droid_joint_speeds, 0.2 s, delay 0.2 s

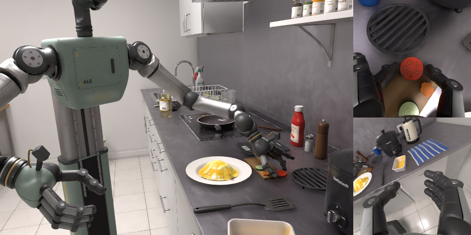R joints 25 55 -8 87 -59 9 153, 662 -344 227, 63 64 -44, 59 -76 -25, 53, tips 0 -36 145, 23 34 147, 0 35 147, -23 35 146. L joints 21 42 -18 80 -34 -39 149, 693 427 22, 66 6 -75, 5 -100 -3, 59, tips 0 39 145, 23 -99 132, 0 -37 147, -23 -103 129. Torso joints 873. Base. Camera 1161 -569 531, -70 67 -25, 70 71 -5

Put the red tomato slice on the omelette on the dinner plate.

[0.00, 0.00, 0.00, 0.00, 0.00, 0.00, 0.00, 0.58, 0.000, 0.000, 0.000, 0.000, 0.000, 0.000, 0.000, 0.000, 0.000, 0.000, 0.000, 0.000, 0.00, 0.00, 0.00, 0.00, 0.00, 0.00, 0.00, 0.59, 0.000, -0.022, 0.000, 0.000, 0.000, 0.000, 0.000, 0.024, 0.000, 0.000, 0.000, 0.000, 0.000, 0.000, 0.000, 0.00]
